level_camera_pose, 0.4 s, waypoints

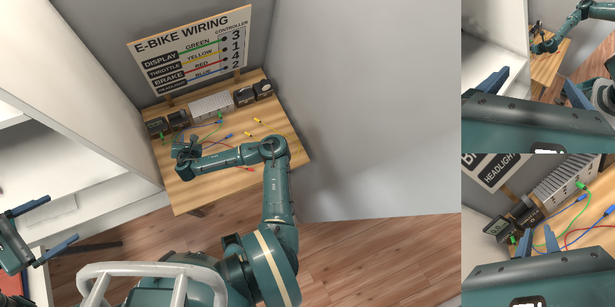R -188 892 352, -15 59 80, 97 25 -1, 24. L -422 584 21, 57 56 60, 65 13 -75, 110. Base. Camera 1836, -1 95 30, 100 1 0
R453723338485559580597525499024 L395646255557556560565513425110 B500500500

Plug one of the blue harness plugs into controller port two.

R469734359525558578594504466024 L394646255
